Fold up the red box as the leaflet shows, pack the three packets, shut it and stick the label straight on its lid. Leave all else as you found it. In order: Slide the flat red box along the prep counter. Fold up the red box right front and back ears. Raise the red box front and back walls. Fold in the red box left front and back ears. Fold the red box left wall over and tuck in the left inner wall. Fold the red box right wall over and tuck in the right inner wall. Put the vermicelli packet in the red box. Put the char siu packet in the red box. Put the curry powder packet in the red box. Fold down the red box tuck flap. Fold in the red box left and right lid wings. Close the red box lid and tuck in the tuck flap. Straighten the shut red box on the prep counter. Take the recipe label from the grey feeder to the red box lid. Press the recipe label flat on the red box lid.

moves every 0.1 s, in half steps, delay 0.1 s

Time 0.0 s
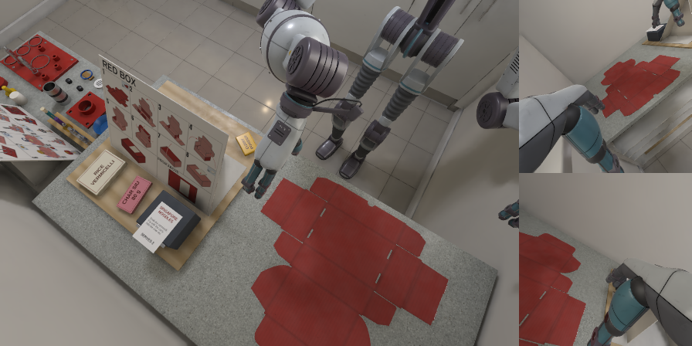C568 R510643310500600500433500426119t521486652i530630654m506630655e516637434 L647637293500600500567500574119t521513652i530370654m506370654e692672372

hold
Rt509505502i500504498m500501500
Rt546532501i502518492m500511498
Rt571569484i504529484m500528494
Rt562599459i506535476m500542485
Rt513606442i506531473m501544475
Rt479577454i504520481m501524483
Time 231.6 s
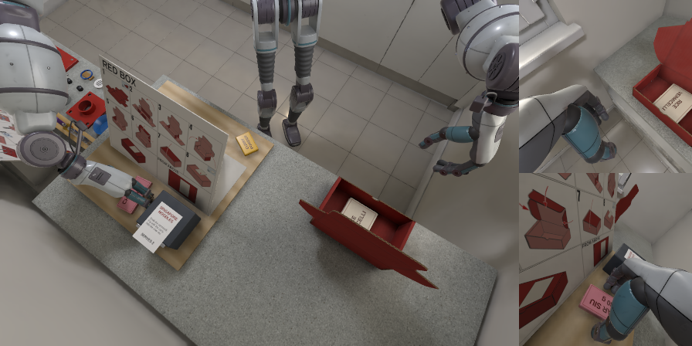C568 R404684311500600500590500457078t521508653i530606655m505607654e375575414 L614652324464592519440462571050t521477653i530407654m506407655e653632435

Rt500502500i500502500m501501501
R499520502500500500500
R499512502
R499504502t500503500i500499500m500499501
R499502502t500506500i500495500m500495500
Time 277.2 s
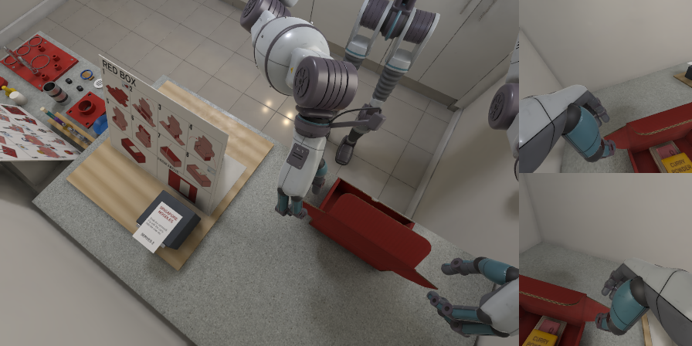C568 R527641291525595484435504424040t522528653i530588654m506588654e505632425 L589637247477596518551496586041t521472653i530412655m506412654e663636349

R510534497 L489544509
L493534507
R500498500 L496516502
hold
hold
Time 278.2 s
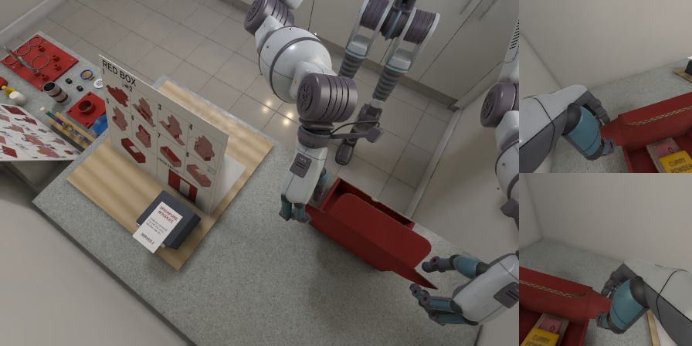C568 R529646290525595484435504424031t522532653i530584654m506583654e507633425 L587645249477596518551496586030t522468653i530418655m506417654e663639352

Rt500503500i500496500m500495500 Lt500497500i500506500m500505500
Rt499503500i500496500m500495500 Lt500496500i500506500m500505500
Rt499503500i500496500m500495500 Lt500496500i500506500m500505500
Rt500503500i500496500m500495500 Lt500496500i500506500m500505500
Rt500504500i500496500m500495500 Lt500496500i500507499m500505500
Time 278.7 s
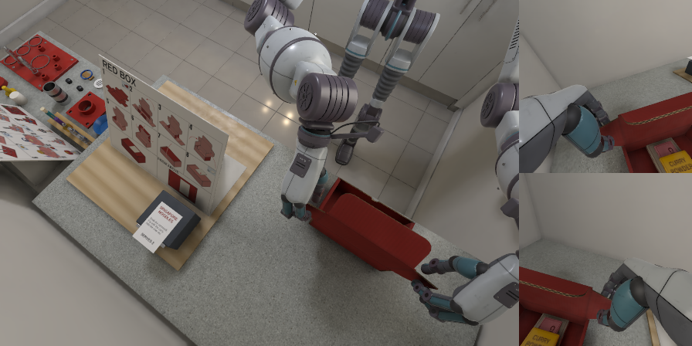C568 R529646290525595484435504424020t521536653i530577654m506575654e507633425 L587645249477596518551496586016t522463653i530428655m506425654e663639352

Rt500504500i500496500m500495500 Lt499496500i500507499m500505500
Rt500504500i500496500m500495500 Lt499496500i500506500m500505500
Rt500504500i500496500m500495500 Lt500496500i500499500m500505500
Rt500504500i500495500m500495500 Lt500495500i500498500m500505500
Rt500504500i500495500m500495500 Lt500495500m500505500
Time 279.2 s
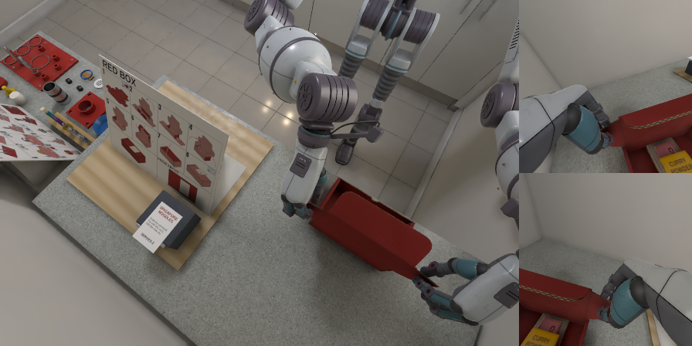C568 R529646290525595483435504424007t522542653i530571655m506568655e507633425 L587645249477596518551496586004t521456653i530432655m506432655e663639352

Rt500504500i500495500m500500499 Lt500495500
Rt500504500i500495500 Lt500497499i500503499m500501499
Rt500502499i500499499m500498499 Lt501491497i500507498m500503498
Rt500507497i500496497m500493498 Lt502485495i499511496m500505497
Rt501513495i500492496m500491497 Lt502484494i499510496m500506497
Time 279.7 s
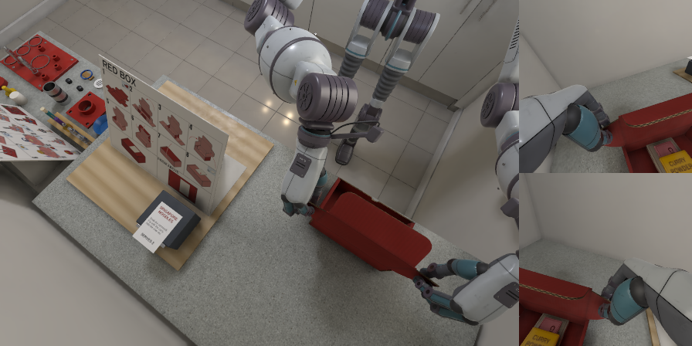C568 R529646290525595484435504424000t522545653i530566654m506566654e507633425 L587645249477596518551496586000t522453653i530435654m506433655e663639352

Rt501515495i500491497 Lt501484494m501507496
Lm501507497
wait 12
L499498502
hold
hold
hold
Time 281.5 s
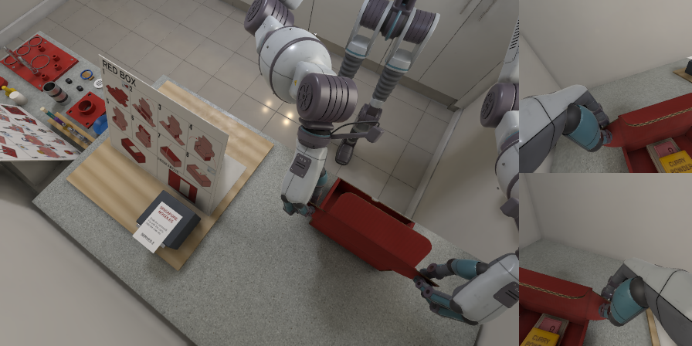C568 R529646290525595483435504424000t522546652i530564653m505565654e507633425 L587645249477596518551496586000t521453652i529435654m506434654e663639352

R502500504497512498500 L503498507500490503500
R504500508495522497500 L506498509501480506500
R508500510495526497500 L506500512501476506500
R509498509497526498500 L505498511501476506500
R507500507497526498500 L503500510502476504500
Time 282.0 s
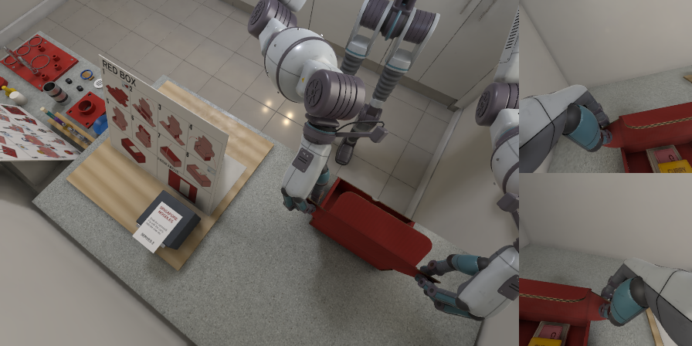C568 R530646292524594476423503436000t521546652i530564653m505565654e510637426 L588645251471595514537497593000t521453652i529435654m506434654e663644356

R508502506497524498500e516510499 L503502510502474504500
R510502507496524499500 L502500511501474506500
R510500507494524498500 L504500512500474507500
R511502508494524498500 L502500514500474507500
R511500508494524498500 L502500514501476508500
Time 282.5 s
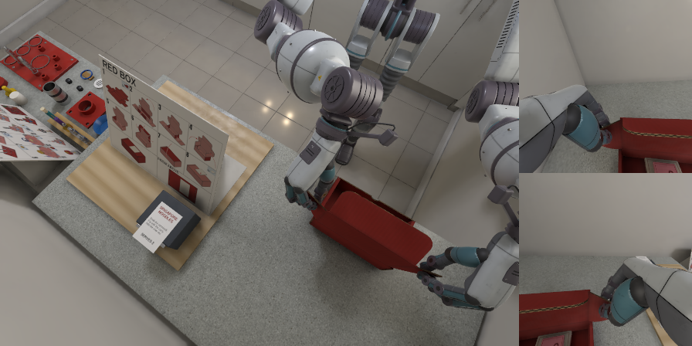C568 R532646293519593467411502454000t521546652i530564653m505565654e515641426 L589645253464593507515498599000t521453652i529435654m506433655e662649363

R514500508492524497500 L500500514501476508500
R515502506490522498500 L500502517500476510500
R515504506490522498500 L499502519499478509500e505522528
R517502507490520498500 L499500519498480510500e521518519
R521502505490520498500 L497500518499480512500e516518523
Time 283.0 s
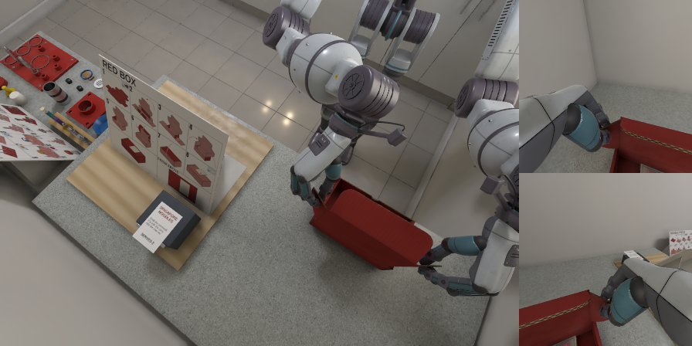C568 R534646295514589457404501472000t521546652i530565654m505565654e521645427 L590645256456590498495500600000t520452652i529434654m506434654e663655369

R522502503488520499500 L495504521498480513500e501522530
R520502502488518499500 L492502521498482513500e506520529
R523506502488518499500 L491504523498482513500t503486495i500511496e517518524
R530502499486520500500 L488502528497480515500e511520532
R539504496484520501500 L483504535495478514500e508524537
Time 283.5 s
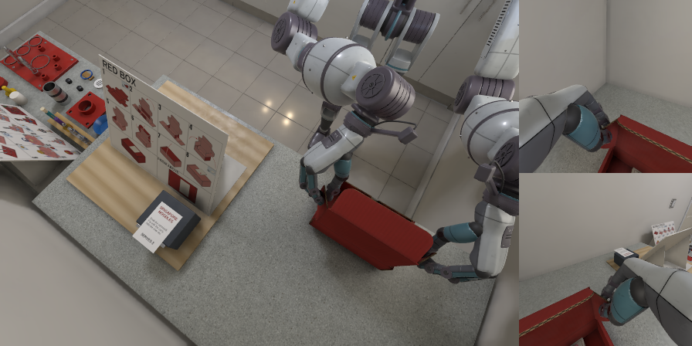C568 R539646296506584446401500490000t522547652i530567655m505562653e529650427 L589645261448584487476500597000t522452652i529432655m506436653e666660377

R541504490489518502500t501514495i499488495m501497499 L475504536495482511500e510518527
R540506489493514503500i499488495 L473506535495488507500t500485495m500502499e506514523
R536512501491506506500m501500500 L486510534491494509500e511522540
R535522517485500511500 L499520536486500512500t496486495i501518494m500499500
R535532530481496513500m500497498e494532550 L507530542482504515500
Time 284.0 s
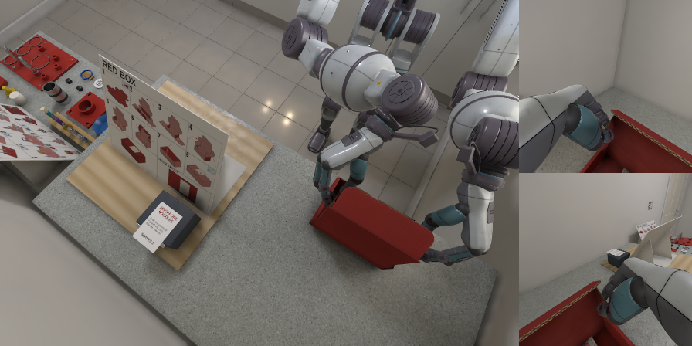C568 R545647296494578437400494502000t526548652i529573656m507562653e535653427 L588646267443578473464505593000t526452653i529426656m506438653e670665387

R535536530478496514500e492530553 L507534542480506515500t498485495i501518494m500502499
R531538522479494512500 L504536537480506515500
R526542518482494512500 L503540531481506516500
R525546517484494513500 L502544528482506515500
R523548516484496513500 L502546526482506515500e547514558
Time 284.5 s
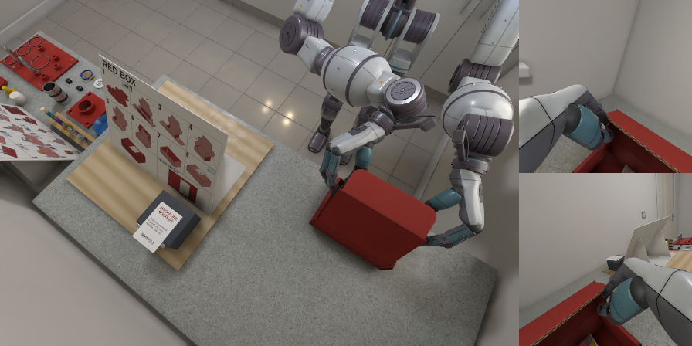C568 R551654304485563424402482505000t526548652i529574656m506562652e534660440 L593653275434563460462518591000t526452653i530425657m506438652e678673408

R518546513484496513500 L501546520484506513500e557506540
R513544509485494511500 L501542513485506511500e545504537
R509542509486494510500 L500540510485506511500e523504541
R504538508487496508500 L499538509486504510500e508506540
R503528502494496505500 L495526507492504504500e504502522
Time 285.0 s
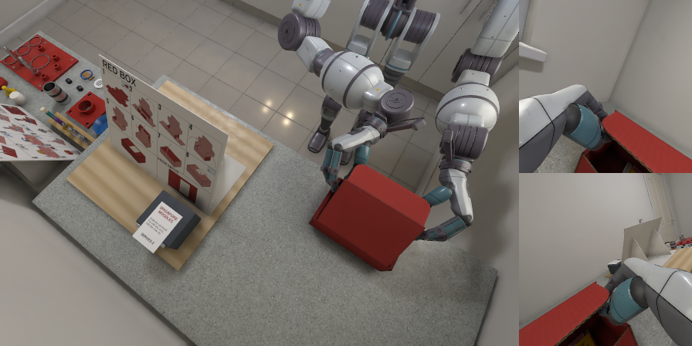C568 R553663308479548415404473508000t525548652i529572655m506562652e533664449 L596662278427549452460528587000t525452653i531426656m506438653e686676420

R504516498499496502500
hold
hold
hold
R503506495 L490504503t500487495i499515495m500502499
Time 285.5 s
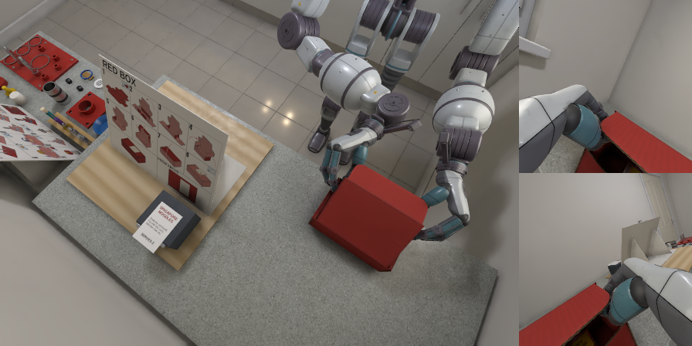C568 R553664309479547414404472508000t525548652i529572655m506562652e533664450 L596663278427548451460528587000t525452653i531426656m506438653e685676422

Lt500495498i499507498m500501499
Lt500501500i501500500m500499500
L492504501i500499500
hold
Rt499514495 Lt499501500i500501499m500498500
Lt499503500i500500499m500497500
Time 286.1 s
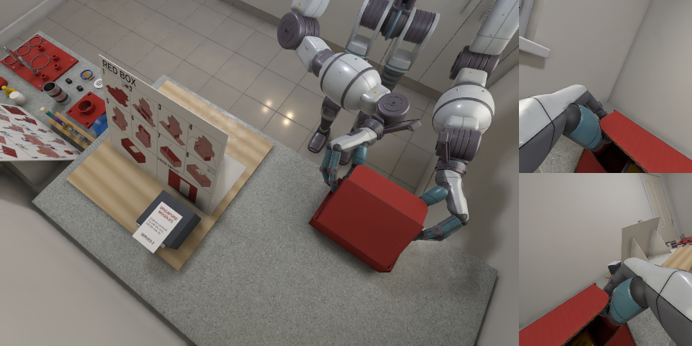C568 R553664309479547414404472508000t525547652i529572655m506562652e533664450 L596663279427548452461528588003t525453653i530422657m506437653e686676421

Lt498507500i500498499m500492501
Lt498507500i500499498m500489501
Lt498504500i500501498m500491501
Lt498501500i500503498m500495501
Li500505498m500498501
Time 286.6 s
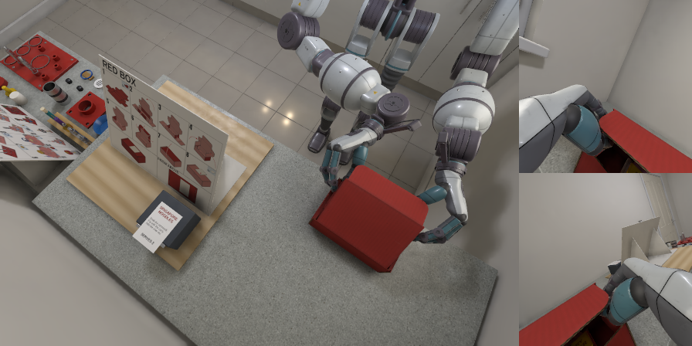C568 R553664308479547414404472507000t525547652i529572655m506562652e533664450 L596663279427548452461528588018t523460653i530420655m506425654e686676421

Lt499502500i500504498m500497500
L501500498t499505500i500500499m500494500
L507500497
L515502503
L521504515t500502500i499499500
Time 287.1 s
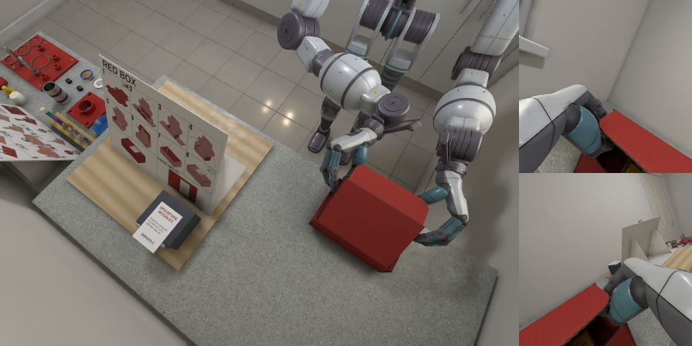C568 R553664308480547414404472507000t525547652i529572655m506562652e533664450 L597663278426548452462528588025t521465653i530420654m506419654e688675421

L530502526t500505500i500495501m500496500
L543498533t500508500i500492501m500492500
L564480523t500510500i500490501m500490500
L582466512501502498500t500511500i500489500m500489500e594476498
Rt500515495i500486496m500497499 L562468502t500510500i500490500m500490500e580476488
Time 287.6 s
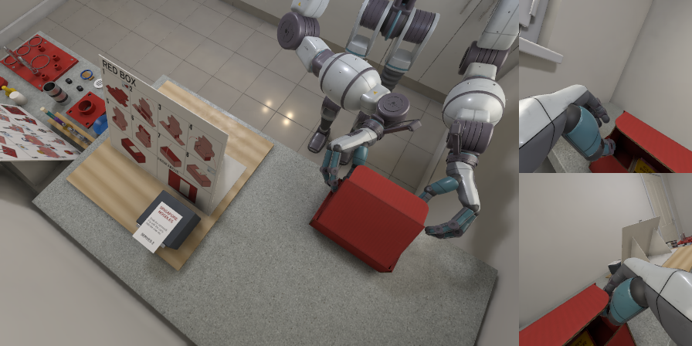C568 R553664308480547414404472507000t525547652i529572655m506562652e533664450 L609661285427548452462528588044t521474653i530410655m506410654e702673426

L527488500e537488492
Le506498499
hold
hold
hold
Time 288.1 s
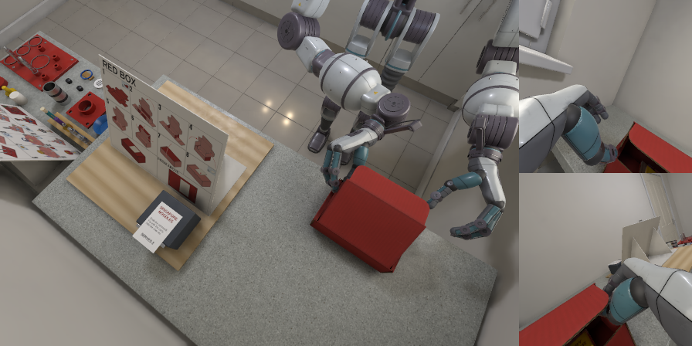C568 R553664308480547414404472507000t526547653i530571656m506560652e533664450 L614658285426549453463528588060t521482653i530402655m506402654e706671425

L501502498
L501502498
L501502498
hold
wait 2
Le480508511
